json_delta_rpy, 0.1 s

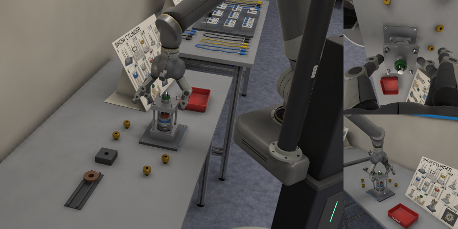R 389 277 146, 2 1 -100, 72 70 3, 89, tips 0 -58 176, 30 102 174, 0 55 178, -30 99 174. Base. Camera -653 909 824, 72 -46 -51, -51 -86 6

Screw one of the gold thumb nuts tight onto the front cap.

{"arm": {"grip": 0.64, "index": {"index_x": 0.0, "index_y": 3.3, "index_z": -2.8}, "ring": {"ring_x": 0.0, "ring_y": 3.4, "ring_z": -2.2}}}
